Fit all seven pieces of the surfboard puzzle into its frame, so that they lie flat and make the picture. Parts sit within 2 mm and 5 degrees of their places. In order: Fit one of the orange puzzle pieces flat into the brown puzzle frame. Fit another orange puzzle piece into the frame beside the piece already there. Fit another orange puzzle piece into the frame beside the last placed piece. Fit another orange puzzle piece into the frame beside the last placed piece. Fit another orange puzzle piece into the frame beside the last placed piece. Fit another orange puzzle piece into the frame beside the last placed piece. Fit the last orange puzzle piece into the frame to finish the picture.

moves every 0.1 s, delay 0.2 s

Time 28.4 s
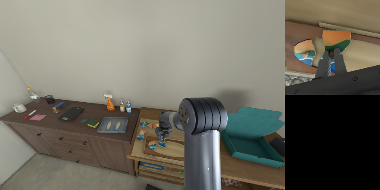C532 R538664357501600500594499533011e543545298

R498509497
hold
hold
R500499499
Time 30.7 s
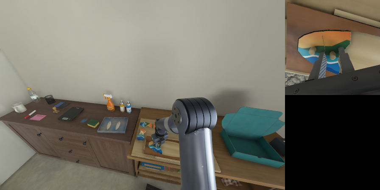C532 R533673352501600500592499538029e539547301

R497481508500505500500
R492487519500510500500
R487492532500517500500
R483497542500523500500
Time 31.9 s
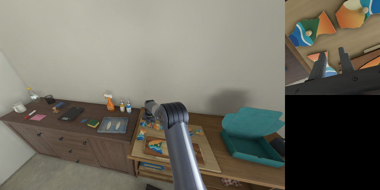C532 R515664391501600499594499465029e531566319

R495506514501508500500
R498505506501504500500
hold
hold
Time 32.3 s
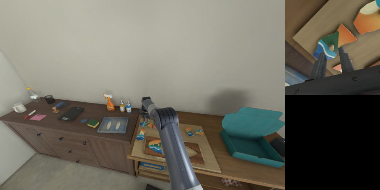C532 R510667403501600499583499444029e528578327

R501499499
hold
R502503499
R503510498
R503513498
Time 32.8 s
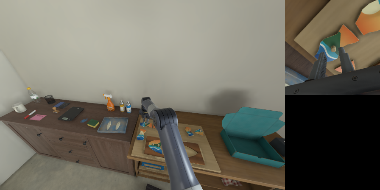C532 R510667404500600500582499443029e528579327

R502512498
R501508498
R501504499
R501501499
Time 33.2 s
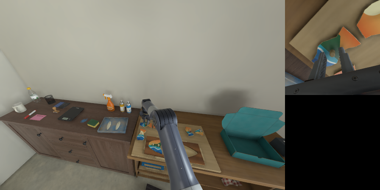C532 R510673404500600500582499443029e528581328

R501500499
R501499499500500500471
hold
hold
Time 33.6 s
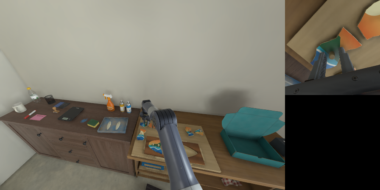C532 R511674404500600500582499443029e528581328

hold
hold
hold
hold
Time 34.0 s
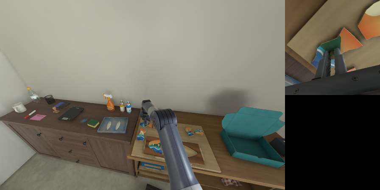C532 R511674404501600499582499443011e528581329

hold
R500488499
R501477498500499500500
R504475492500495500500
R510481485500489500500
R518487472500478500500
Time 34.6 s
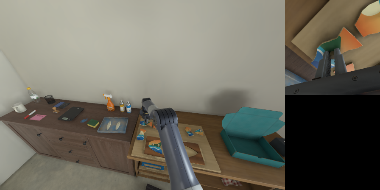C532 R511668403501600500583499445011e528579327

R525493460500468500500
R529496453500463500500
R531498450500461500500
R531499449500460500500
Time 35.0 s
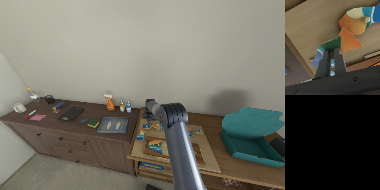C532 R521664387501600500599499487011e534561316

R531499449500460499500
R531499449500460499500
R531501450500461500500
R528504455500465500500
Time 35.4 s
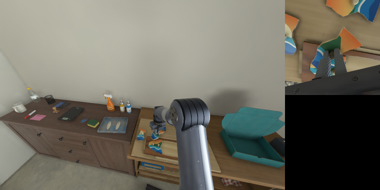C532 R534664366501600501589499545011e541548303

R521507464499471499500
R513511478499481499500
R508513488500490500500
R503509495
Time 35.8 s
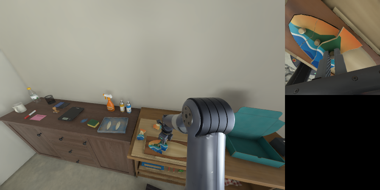C532 R543666352501600500564499577011e545544297

hold
hold
hold
R501501500
R501503501
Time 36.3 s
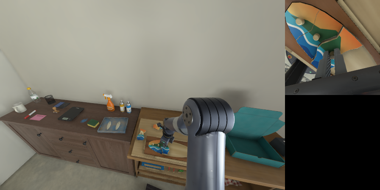C532 R544669350500600500560499580011e546544297

R501505501
R501506500
R500506499
R500506499
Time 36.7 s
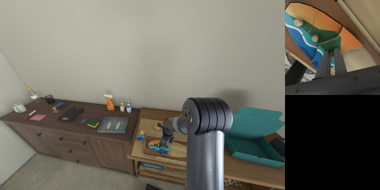C532 R544671350500600500560499580011e546545299

hold
R500501499
hold
hold
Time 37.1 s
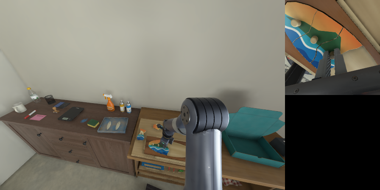C532 R544673350500600500560499580011e545546300

R500501499500500500518
hold
hold
hold
R500493500
